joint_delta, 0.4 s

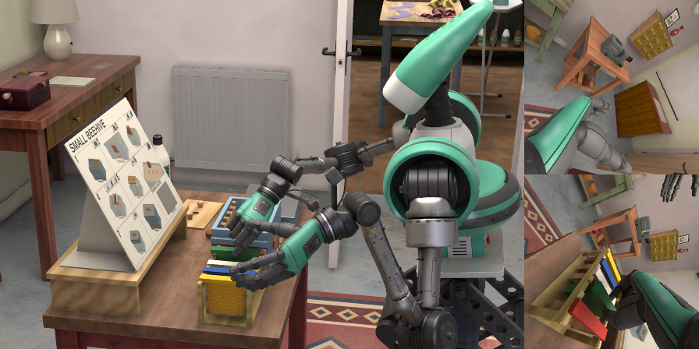R joints 69 14 -70 102 45 -60 -26, 490 153 131, 57 5 -82, -8 100 1, 6, tips 15 33 124, 16 63 126, 7 44 70, -10 40 62, -21 39 56. L joints 1 25 65 143 37 -88 108, 356 537 334, 98 -5 -17, 2 -92 39, 96, tips 15 12 123, 21 -106 124, 4 -106 125, -13 -107 122, -28 -104 102. Torso joints 222. Base. Camera -2 1733 952, 25 -90 -36, -96 -26 0

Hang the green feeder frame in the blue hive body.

R573490562519578416500494t500509497i501490497m500500496r500500496l500500497 B500500500
